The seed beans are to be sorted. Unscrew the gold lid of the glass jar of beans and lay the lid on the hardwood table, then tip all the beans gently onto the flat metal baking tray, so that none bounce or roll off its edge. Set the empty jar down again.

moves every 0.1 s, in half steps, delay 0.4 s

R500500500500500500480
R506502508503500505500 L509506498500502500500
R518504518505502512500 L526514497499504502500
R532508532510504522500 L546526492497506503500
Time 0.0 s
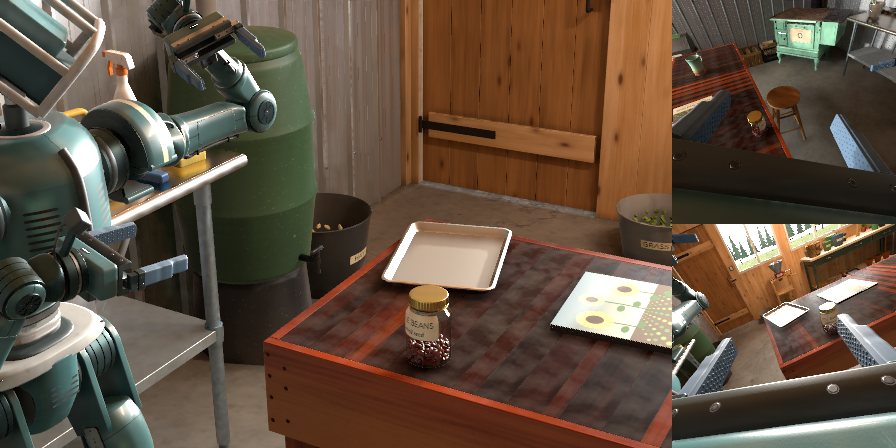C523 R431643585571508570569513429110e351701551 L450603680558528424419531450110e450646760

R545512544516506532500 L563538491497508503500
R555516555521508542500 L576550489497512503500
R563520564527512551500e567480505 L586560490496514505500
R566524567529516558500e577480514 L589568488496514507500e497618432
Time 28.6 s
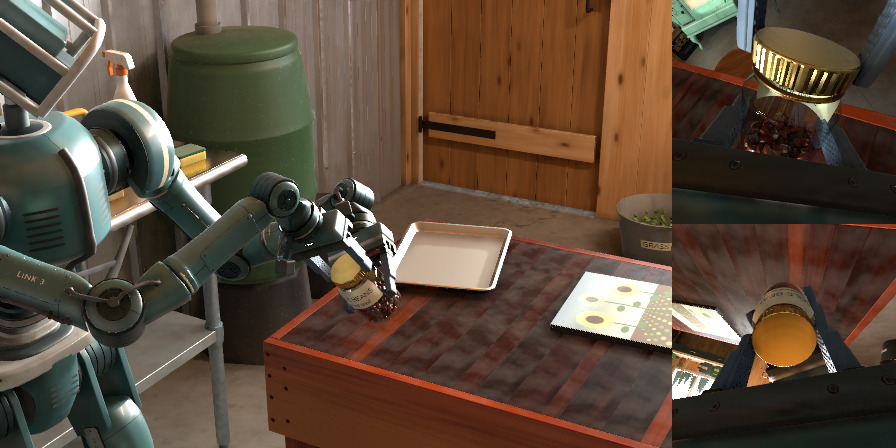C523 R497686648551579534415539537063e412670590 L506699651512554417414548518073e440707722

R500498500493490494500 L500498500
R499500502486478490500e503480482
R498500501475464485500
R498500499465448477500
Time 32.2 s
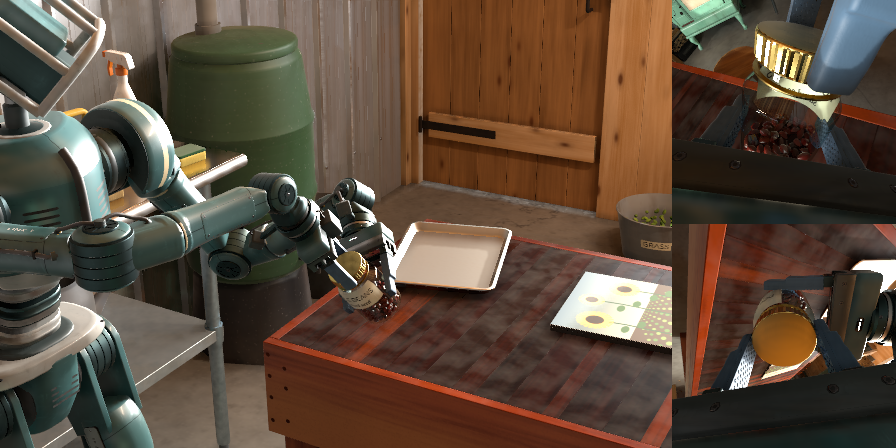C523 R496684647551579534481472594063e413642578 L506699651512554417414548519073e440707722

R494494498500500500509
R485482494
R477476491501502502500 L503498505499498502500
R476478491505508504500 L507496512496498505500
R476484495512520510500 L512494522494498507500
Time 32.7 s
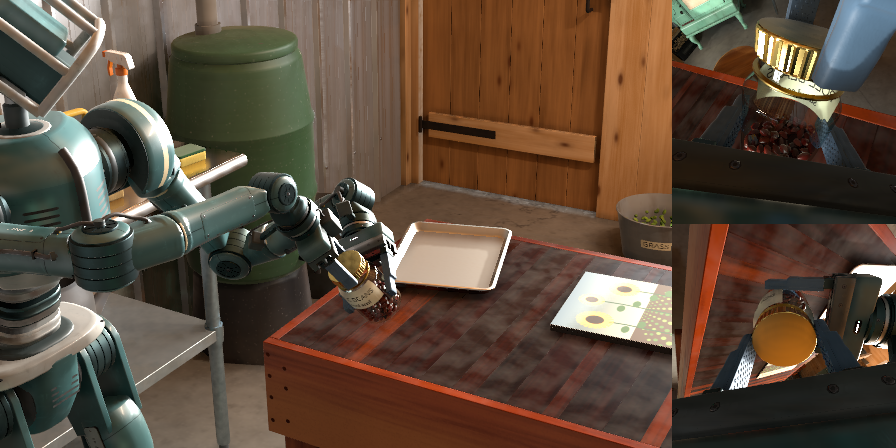C523 R496684647551579534480473594063e413641577 L506699651512554417414548519073e440707722

R475492501522534519500 L518494532491496510500
R475504507532550528500 L524492540488494513500
R476516512540564534500 L528490548487492517500
R479524515543572537500 L533490553486492519500e511492505
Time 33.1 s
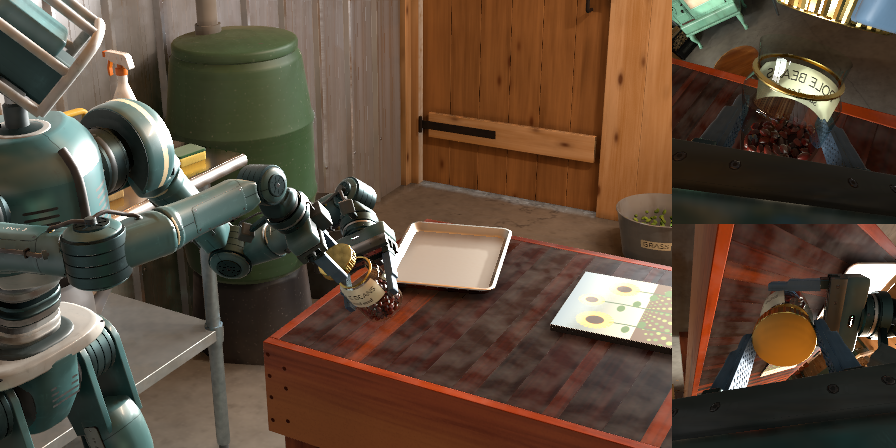C523 R491679646551579534487468594064e411639573 L508699653511552416413546517073e440707722

R480530519545574540500 L533490558484492520500e513492504
R483536522545576540500 L535488558483492522500e517488505
R486540521542578541500 L535488558484492520500
R488544521540578541500 L535488558484492520500
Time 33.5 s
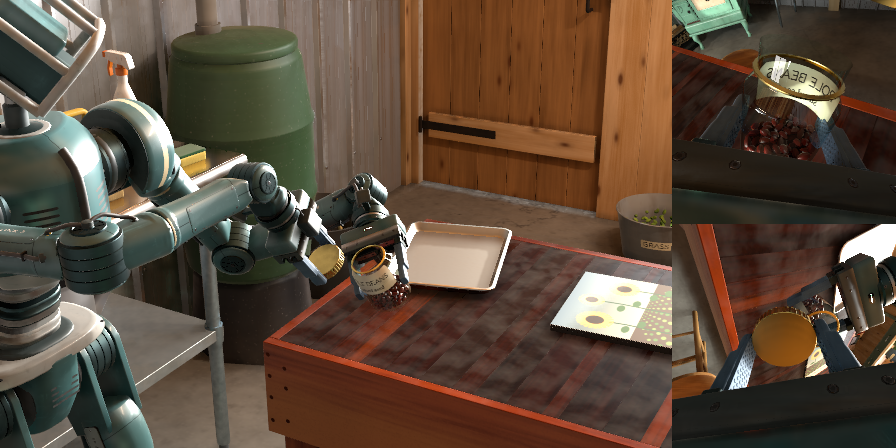C523 R486682648548581534535447577064e411641572 L514697663510545412407537508073e441705724

R489546524540578541500 L535488558484492520500
R489552524541580539500e503550520 L532488555486494519500
R491556524538580540500 L530488548487494517500
R493558523536578540500 L527490543487494515500
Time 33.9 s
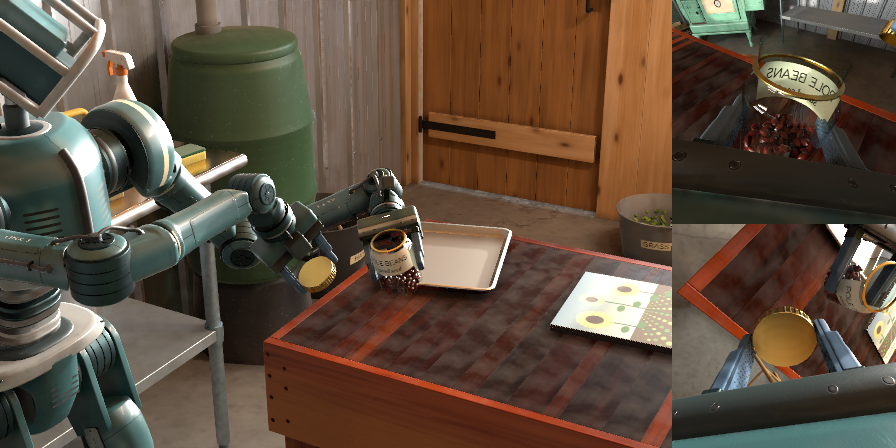C523 R483690652543583534581447527064e412647575 L521695675509535407403523499073e445702726

R495560524533574537500 L524492538490494514500
R496560522528566531500 L520494533492496512500
R496556520524554526500 L516494525493496508500
R500550515518538518500 L511494520494496507500
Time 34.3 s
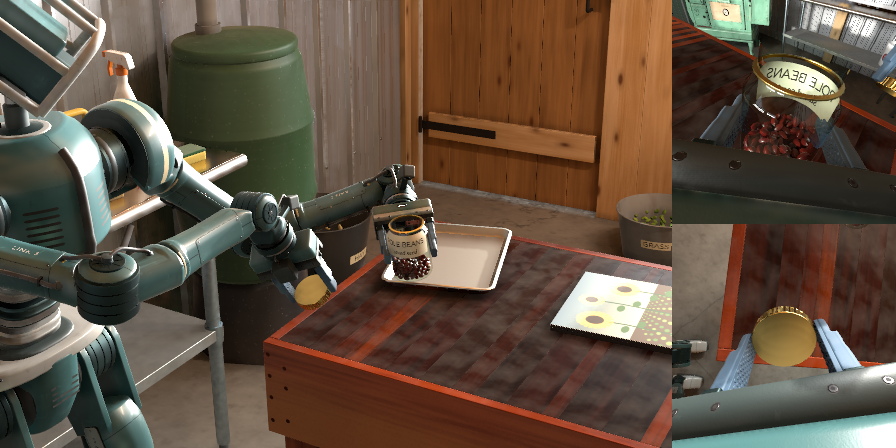C523 R481702658539585535590474465064e413657580 L527693686510526404401509493073e449697728

R503544511508518509500 L508494515496498505500
R506536508 L505498510
R506528508 L503500503499500502500
R507522506
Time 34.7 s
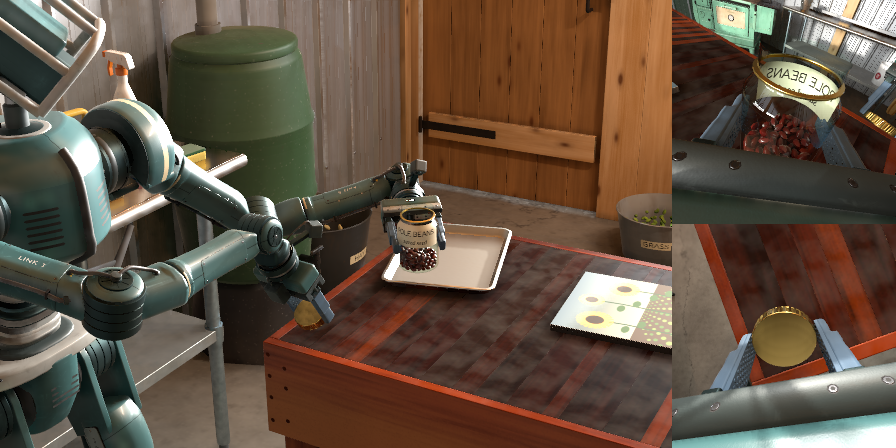C523 R481714662536586535571499430064e412665585 L531692691511522403401502489073e452694729

R505516506500500500500
R503510503
hold
hold
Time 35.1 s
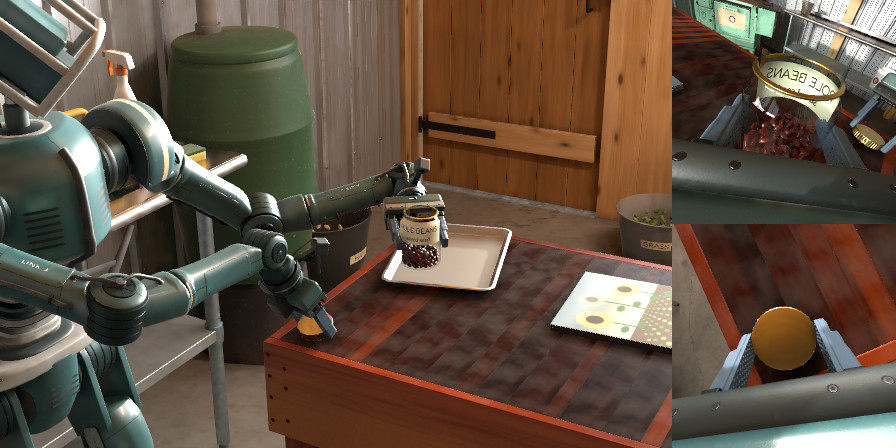C523 R482720663536587535570500428064e412668589 L531691693511521403401500489073e453693729

hold
hold
R501504502501500502527 L504502507503498497500
R499500502 L510504515509498492500
L515506521513498489500
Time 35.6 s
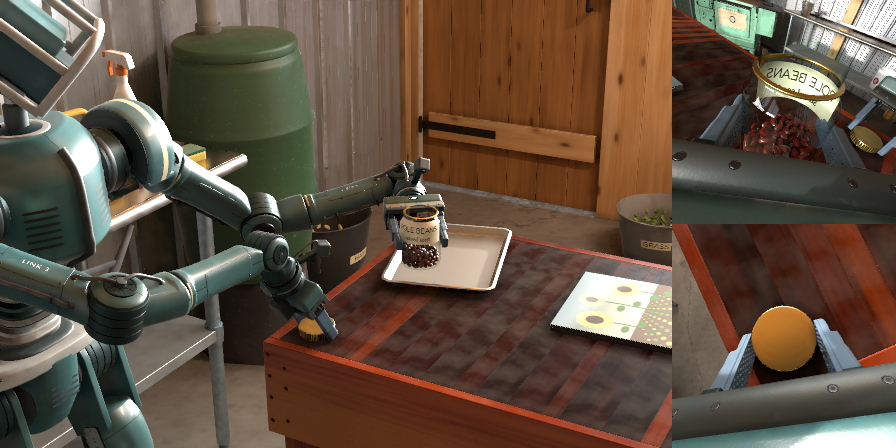C523 R483720663537587534569499428063e412668589 L531691693511521403401500489073e453693729

R502498499 L518508524517498486500e508486507
R499486496 L519506526520498483500
R493470494 L520506531523496479500
R487452488 L524504534525496478500
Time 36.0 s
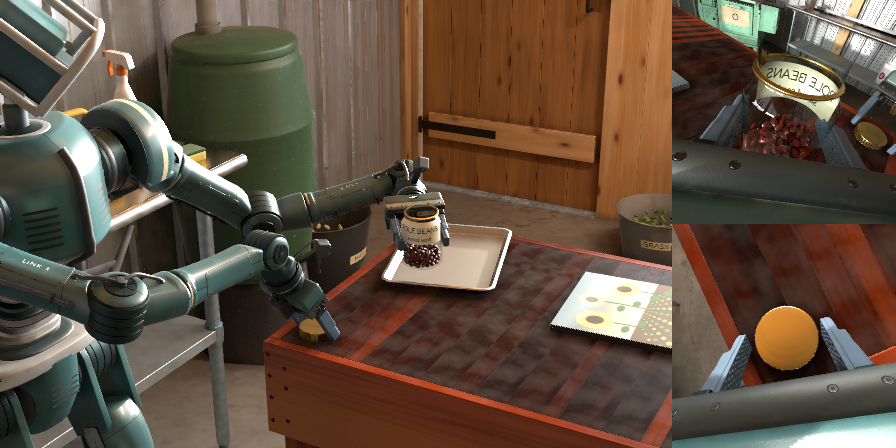C523 R482720664536587534569500428085e412668589 L533692695513526404401505488073e454691731

R482440482497500503500 L525506536528496475500
R478430477492500506500 L528506539533496472500
R472424473489500509500 L528508541534494470500
R467430470488498511500 L527506543534494470500
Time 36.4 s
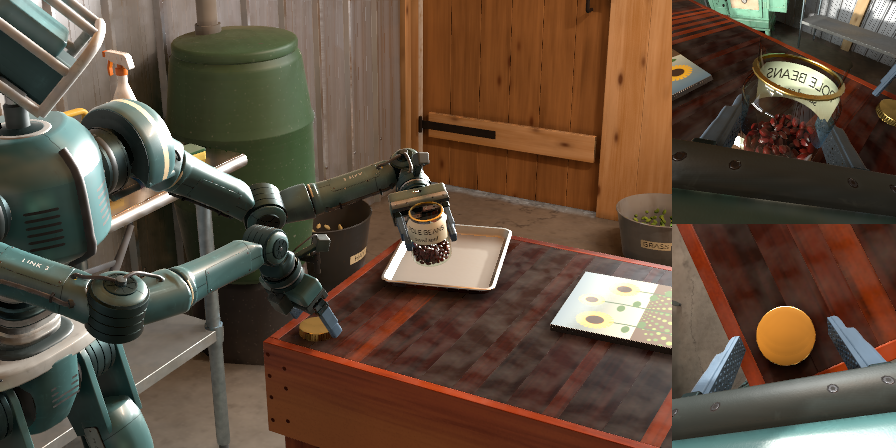C523 R481715662536587535569500428090e412666587 L537694701519539410403521488073e455688734

R466440467490498512500 L529504544534494470500
R469452470491500510500 L530506542536496471500e494494515
R472464475491500508500 L530508542536494471500e492500512
R478476481494500507500 L529510544534494470500
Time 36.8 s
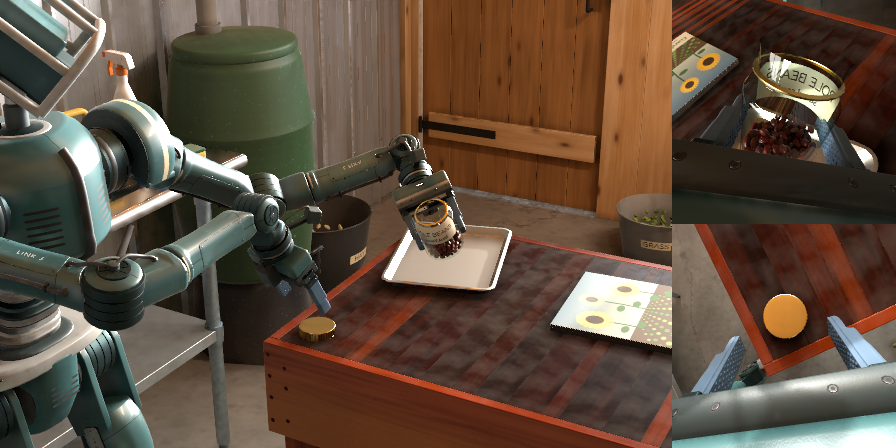C523 R477701658532590530569500428090e413659583 L542695709530552420409540492073e455685737

R485484485 L529512544534494470500
R492492491 L529514544534494470500
L529518544536496471500
L528522541533496472500
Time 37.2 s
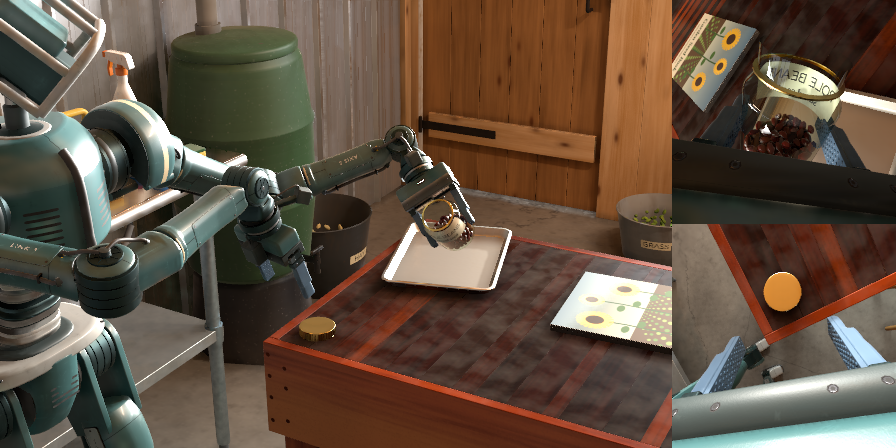C523 R471692652526594524569500428090e413652579 L549697718545563437419559501073e453684741

L525526536528496475500
L520528531523496479500e487518496
L515528527520496483500
L511524520514496487500
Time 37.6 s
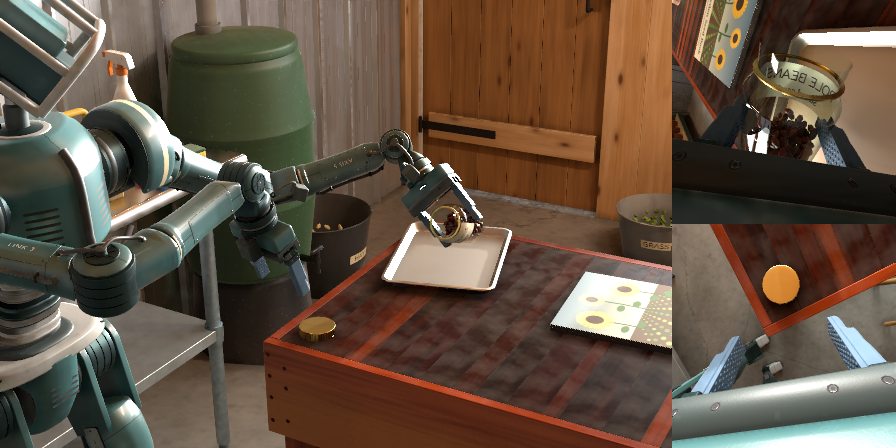C523 R469691651525594524569500428090e413650577 L555701728562565457435574518073e449685744

L509520513510498493500
L505510506506500495500
L501502502
hold
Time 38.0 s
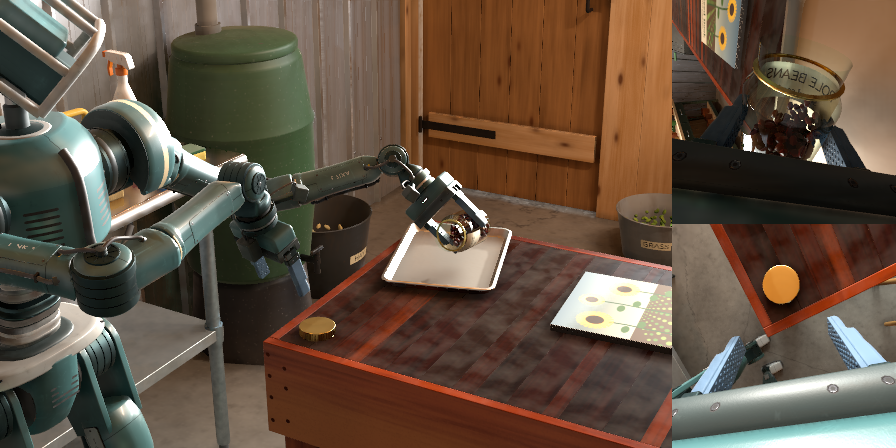C523 R469691651525594524569500428090e413650577 L559707733571563468444578527073e447689744

hold
hold
hold
hold
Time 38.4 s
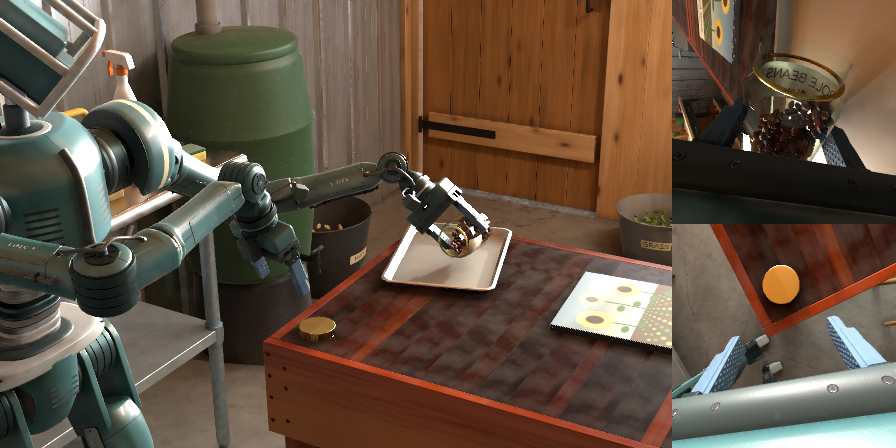C523 R469691651525594524569500428090e413650577 L560708734572562469445578529073e446689743

hold
hold
L499496498508500494500
L499496498516500488500
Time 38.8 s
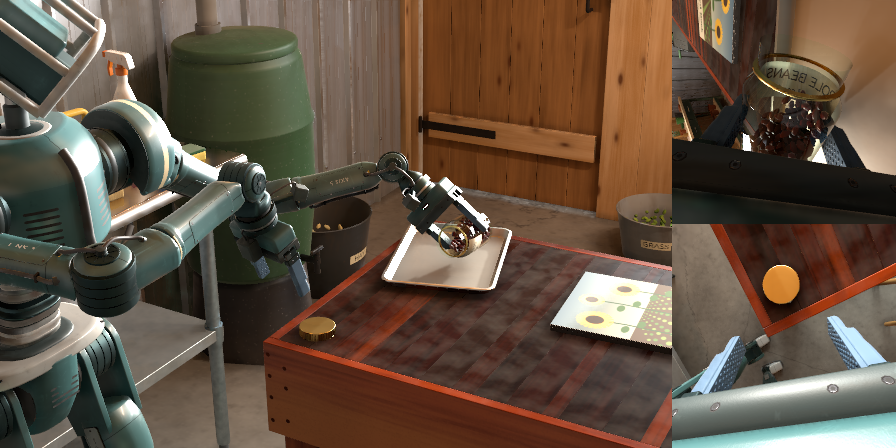C523 R469691651525594524569500428090e413650577 L560708734572562469445578529073e446689743

L497498497524500482500
L497498497529500479500
L495498494531500478500e473522499
L494496492531500478500
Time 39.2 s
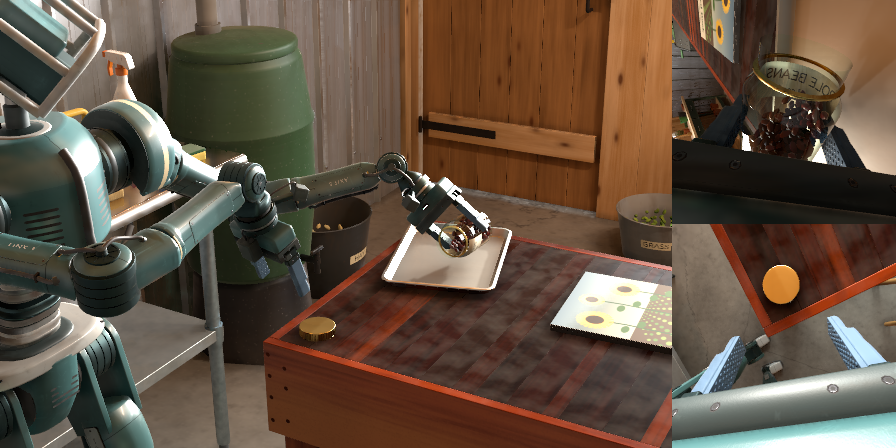C523 R469691651525594524569500428090e413650577 L560708734575561473448579534073e445690744

L495492490529500479500
L495488490526500481500
L494484492524500482500
L494484492523500484500
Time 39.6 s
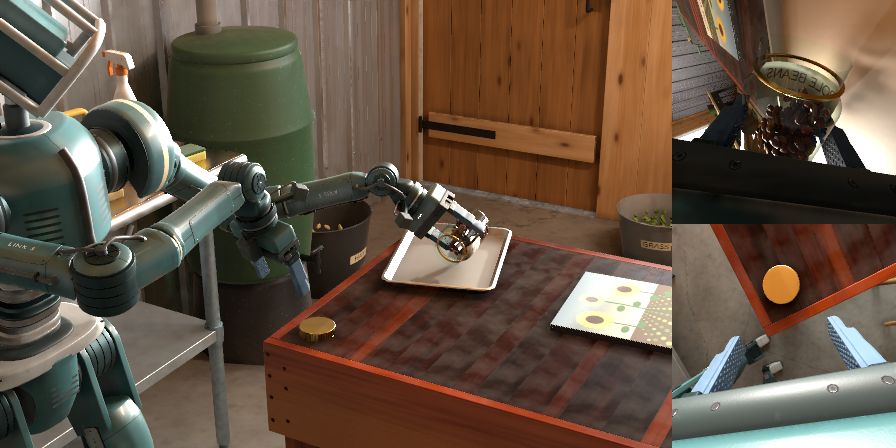C523 R469691651525594524569500428090e413650577 L559708733583553485460576551073e439694744

L495486496519498485500
L496490501516500488500
L499492510511500491500
L503494518508500494500
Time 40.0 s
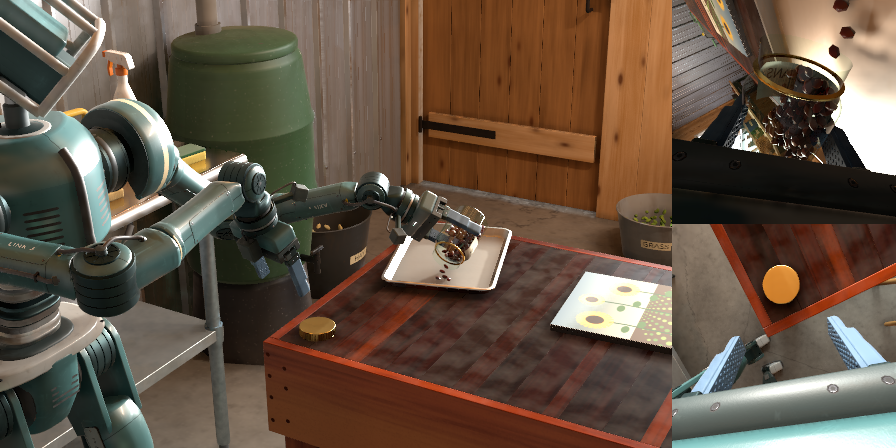C523 R469691651525594524569500428090e413650577 L558705731589544494470570565073e435697744

L505498520505500497500
L505496520506500495500
L505494520506500495500
L503496520507500496500
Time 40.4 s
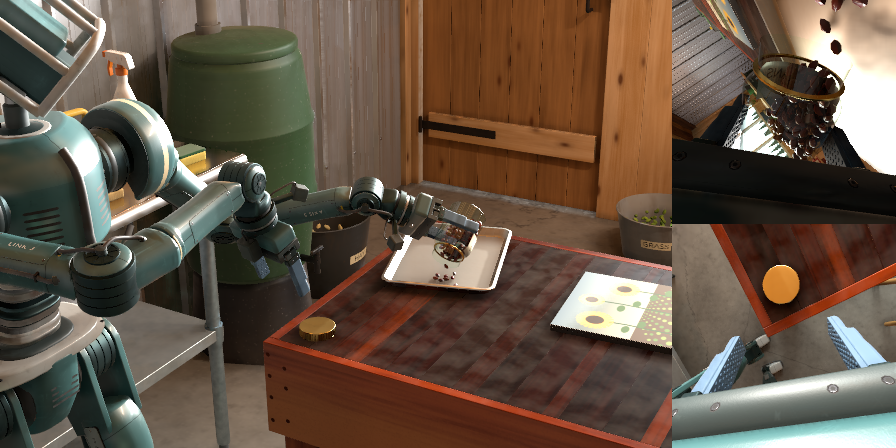C523 R469691651525594524569500428090e413650577 L558704733592538498474566571073e434698744

L503496520
L503496520505498497500
L505496520506498495500
L505496520506500495500
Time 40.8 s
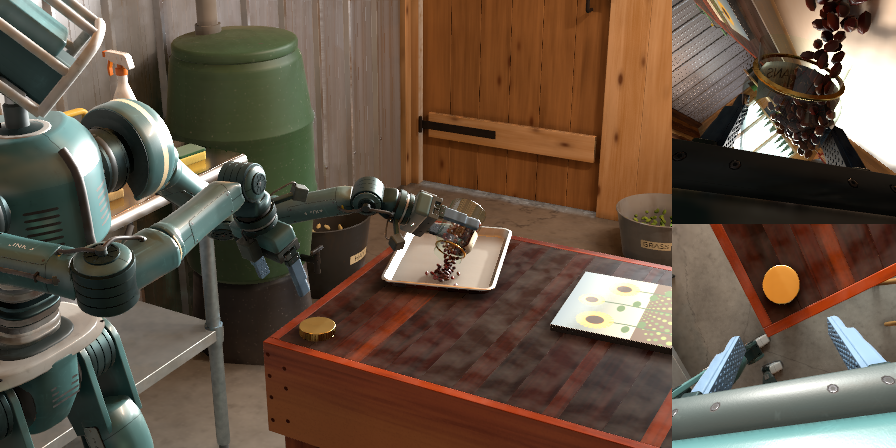C523 R469691651525594524569500428090e413650577 L559703737593536499476563574073e434697746

L505496520506500495500e499498504
L503496520506500495500e499498504
L503498520506500495500e499498504
L503496520507500496500
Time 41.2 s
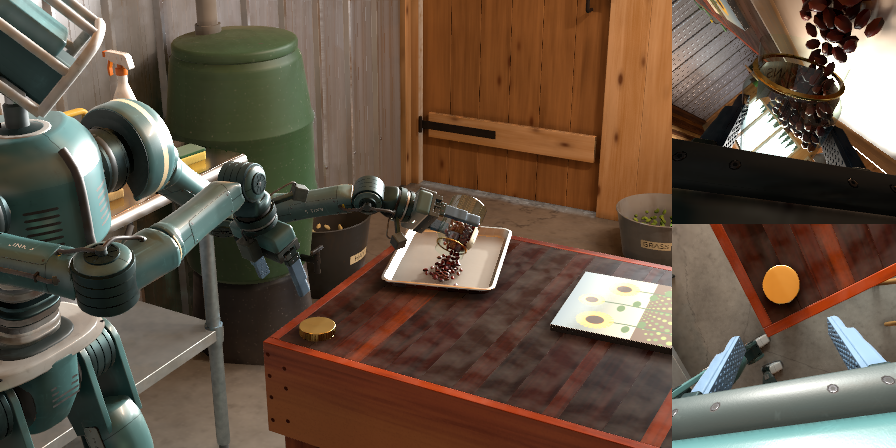C523 R469691651525594524569500428090e413650577 L560703741594534501477561576073e433695747

L503496520506500495500
L505496520505500497500
L505496520505500497500
L503496520506500495500
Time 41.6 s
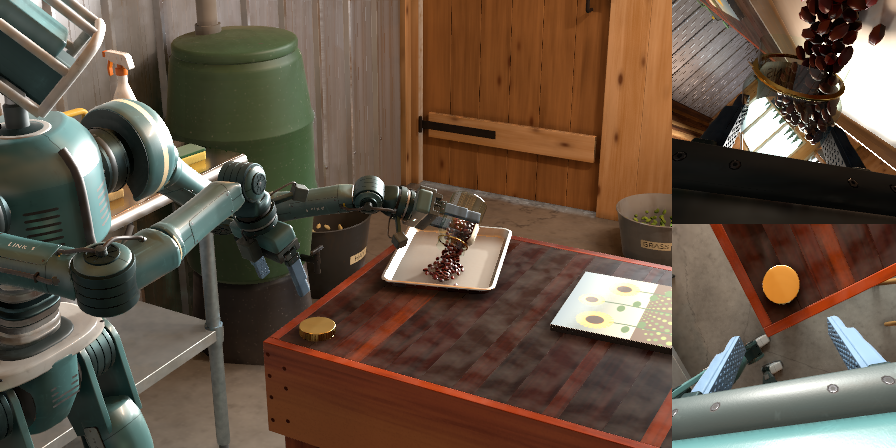C523 R469691651525594524569500428090e413650577 L560702745595530502479558579073e433695748

L503498520506500495500
L503496520506500495500
L505494518506500495500
L503496520507500498500
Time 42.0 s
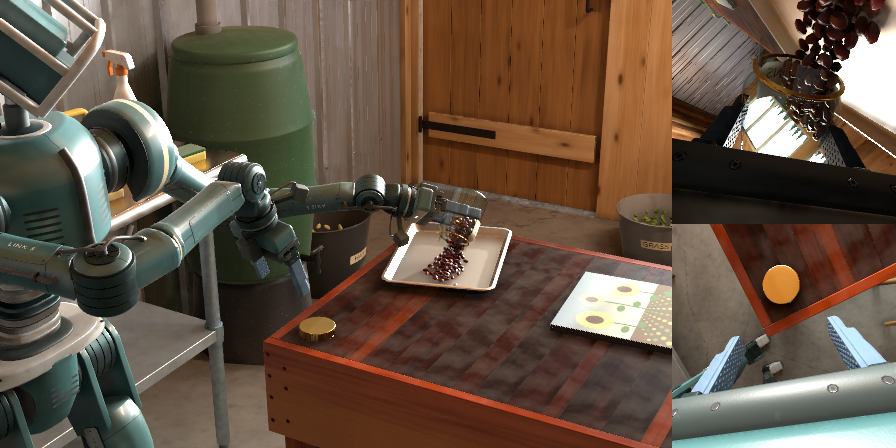C523 R469691651525594524569500428090e413650577 L561702749596528503481556581073e433693750

L503494520507500498500
L503494520506500495500
L505494518506500495500
L503494518506500495500
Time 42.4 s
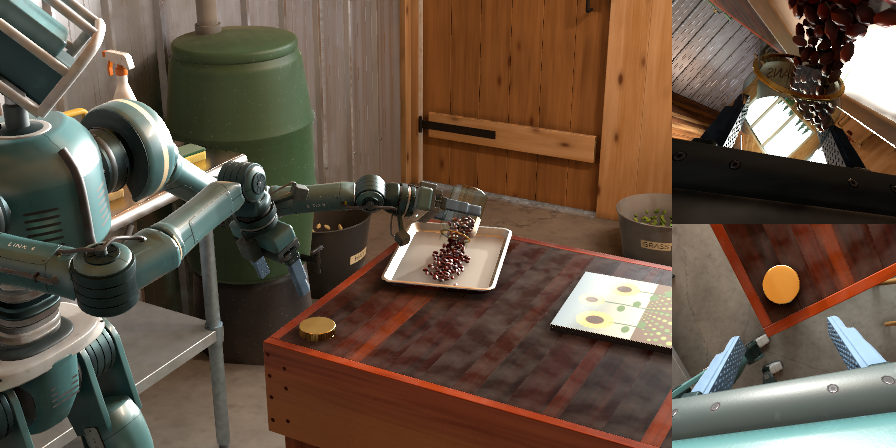C523 R469691651525594524569500428090e413650577 L562701753597525504482554583073e433692751

L502490513508500494500
L499486510510500493500e498512491
L498480506513498491500
L498478506513498489500
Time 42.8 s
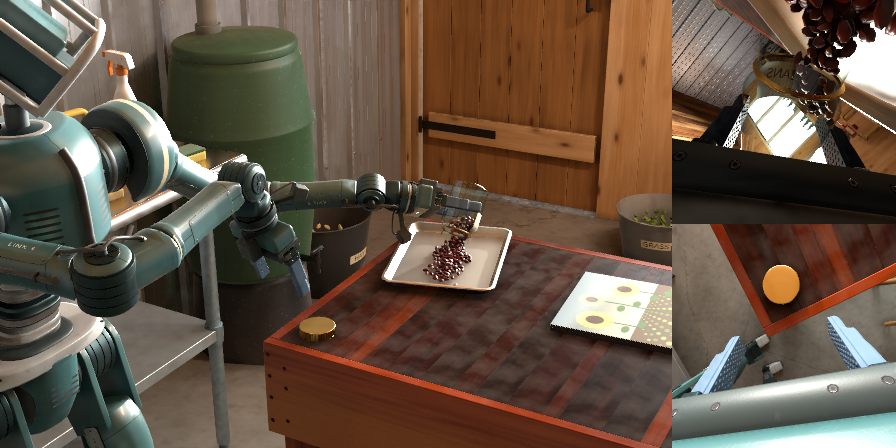C523 R469691651525594524569500428090e413650577 L563700757597522505484550585073e434689753

L497474503516500488500
L496474501516500488500e496518486
L495478496515500490500e497520482
L497482495511500491500e496518484
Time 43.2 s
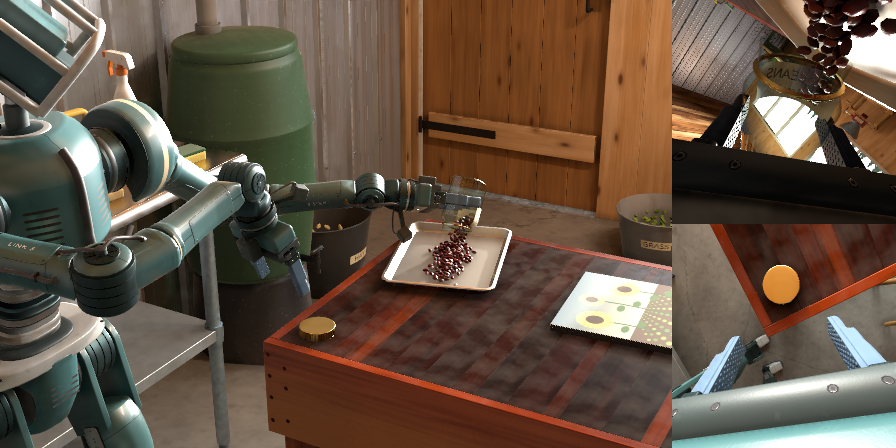C523 R469691651525594524569500428090e413650577 L563697759598515508486543589073e433692750

L499486496508500494500e498510491
L499492498505500497500e499506496
L498494499e499502498
hold
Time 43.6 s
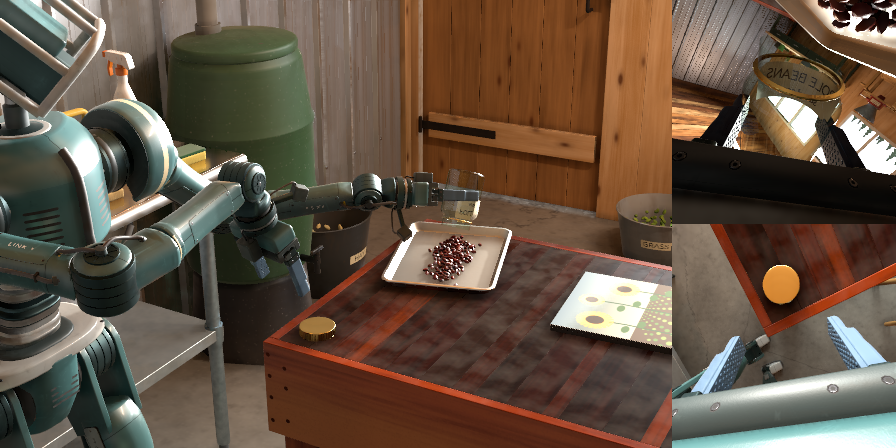C523 R469691651525594524569500428090e413650577 L562692758599507509489534593073e432695748

hold
hold
hold
hold
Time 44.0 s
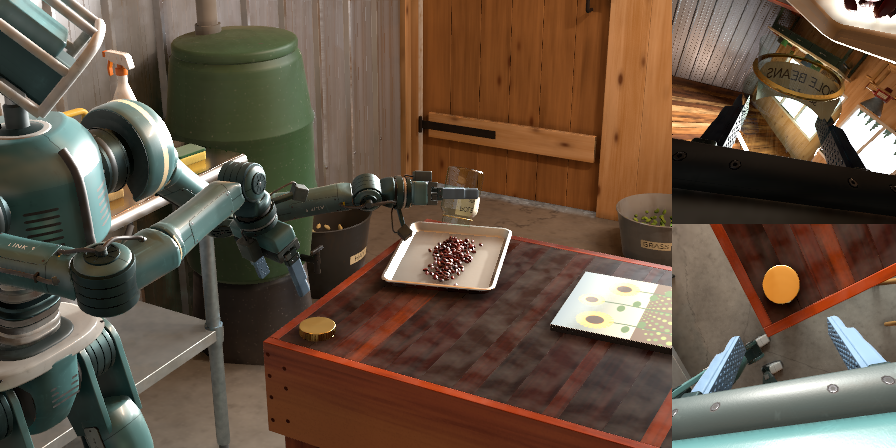C523 R469691651525594524569500428090e413650577 L562691758599506509490532594073e432696747

hold
L499498498493502504500
L499496498484504512500
L497494495474506519500
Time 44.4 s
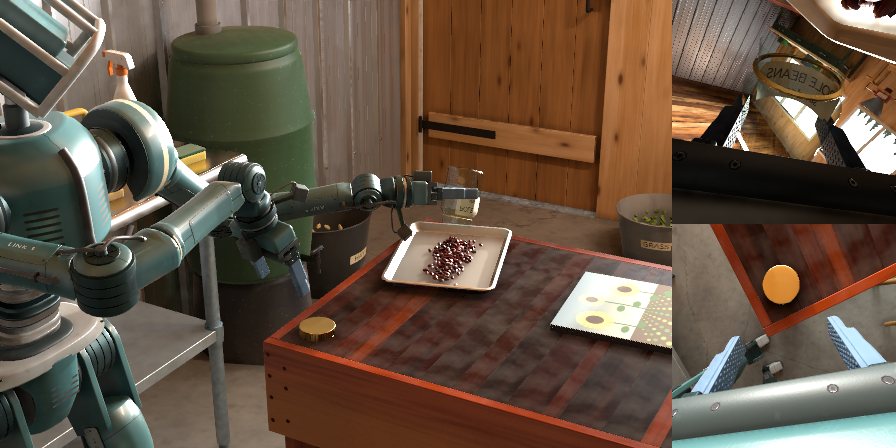C523 R469691651525594524569500428090e413650577 L562691758599506509490532594073e432696747

L495494490466506525500
L493496481458506531500
L490494470454508537500
L486494461453510539500e516452523
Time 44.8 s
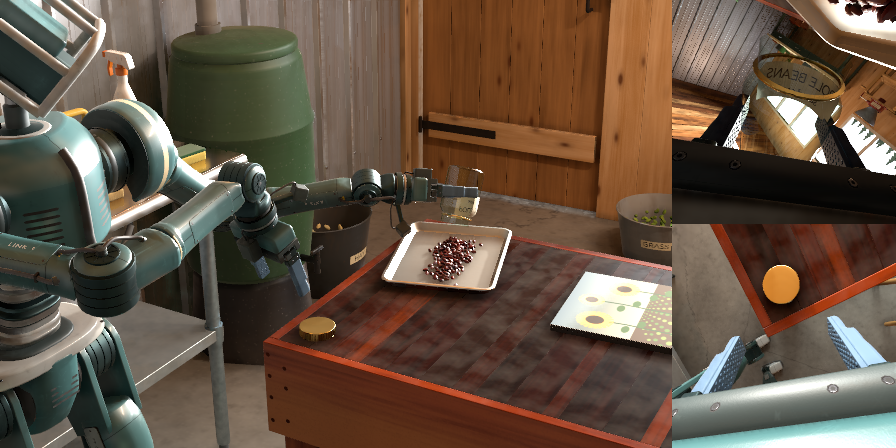C523 R469691651525594524569500428090e413650577 L562691758599512506489539591073e432694749

L484494454453510539500
L483494445453510539500
L480494438455510541500
L476496431455508541500
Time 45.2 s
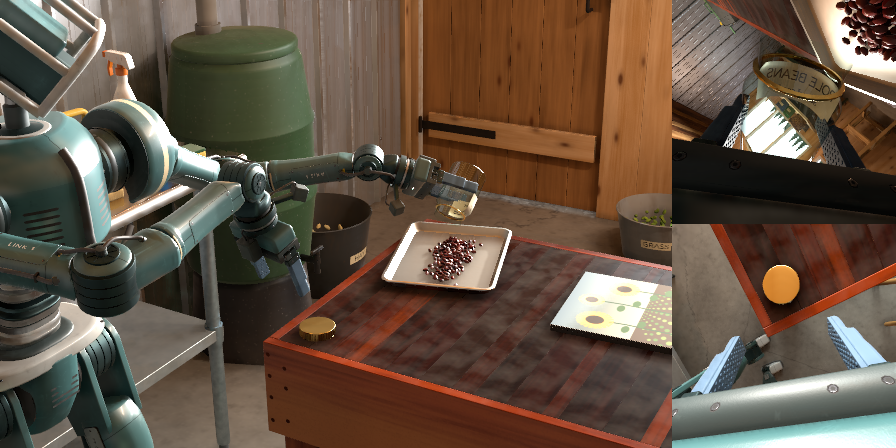C523 R469691651525594524569500428090e413650577 L560690752592538492480564574073e434681759

L476496424455508541500
L474496418457510542500
L472496411459510542500
L470498404459510542500
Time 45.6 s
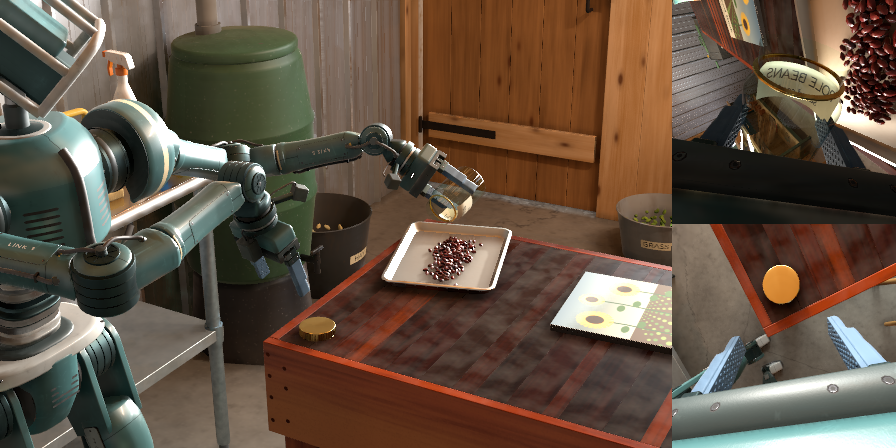C523 R469691651525594524569500428090e413650577 L556689739577556470463578551073e440674759

L469498399459510542500
L466500394458510544500
L463502389460510545500
L462502385462510545500
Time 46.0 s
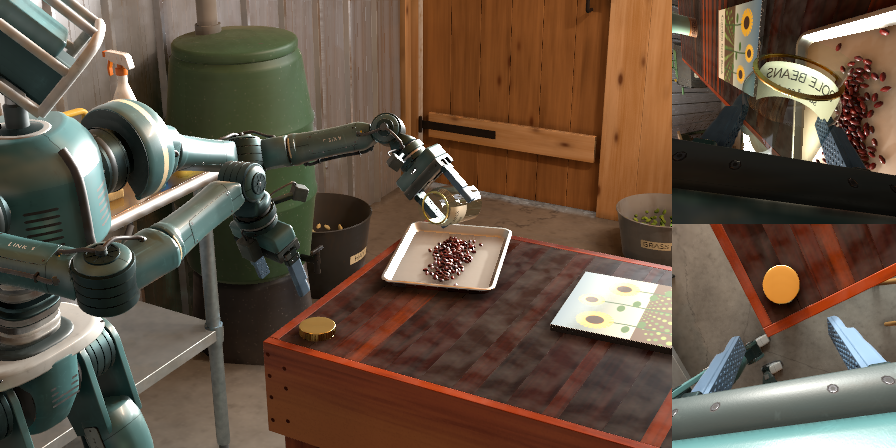C523 R469691651525594524569500428090e413650577 L550689721556564447442576530073e446670756

L463504383463510548500e531536444
L462508379463508548500
L461510376464508546500
L460514378464510546500
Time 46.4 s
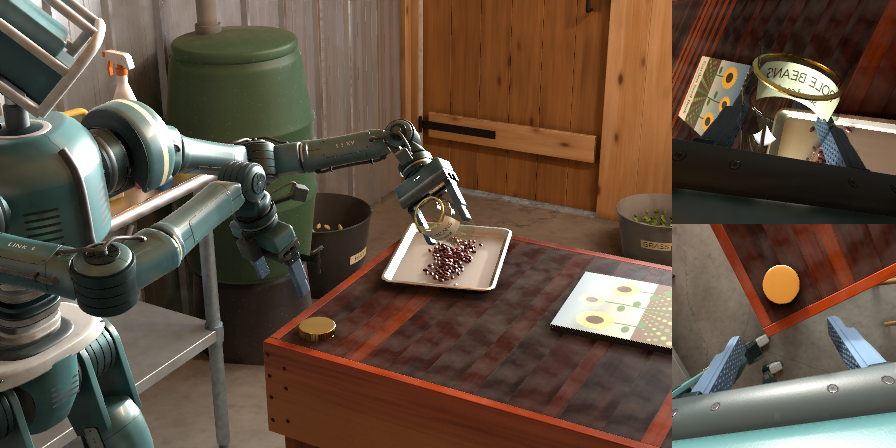C523 R469691651525594524569500428090e413650577 L544690702535560428424563516073e451672751

L462518381466510546500
L463524383468508545500
L466530388471506542500
L471536404478506533500
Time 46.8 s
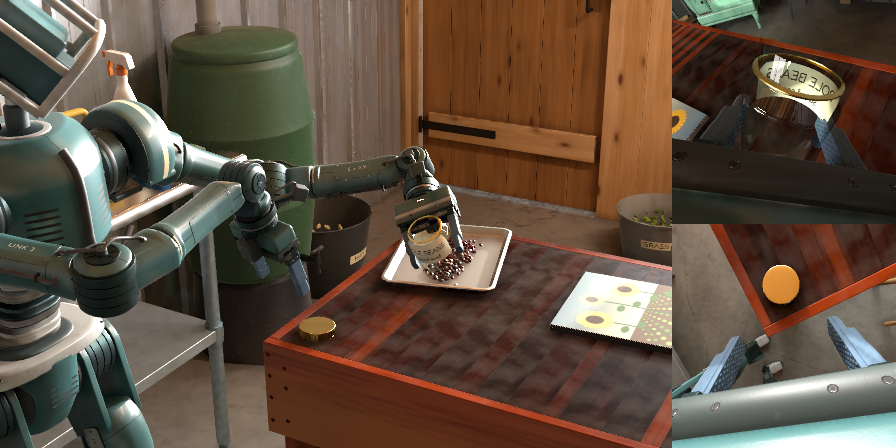C523 R469691651525594524569500428090e413650577 L535693673508544410406532507073e458682736

L477542422485504523500
L484542447493502510500
L489544466
L496534484
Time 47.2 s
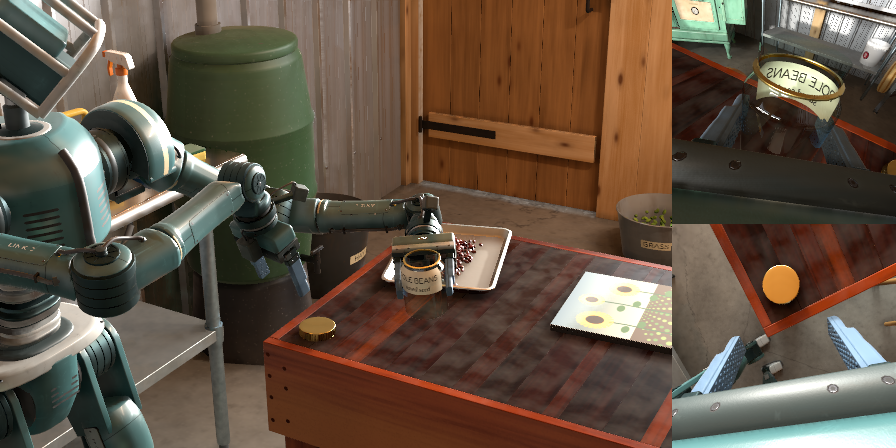C523 R469691651525594524569500428090e413650577 L529699652494526404401507508073e460688725

L498524493
L500512500
hold
L500504500
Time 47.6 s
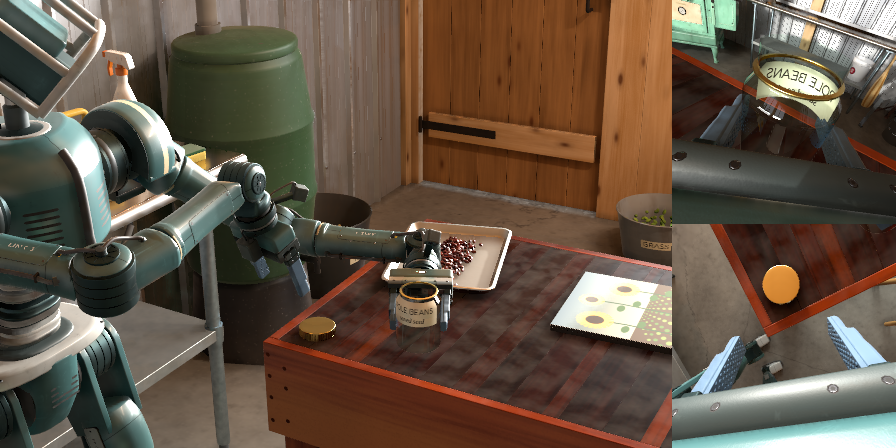C523 R469691651525594524569500428090e413650577 L526709642491521403400500509073e459693715

hold
L500500500500500500500
R500500500
hold
hold
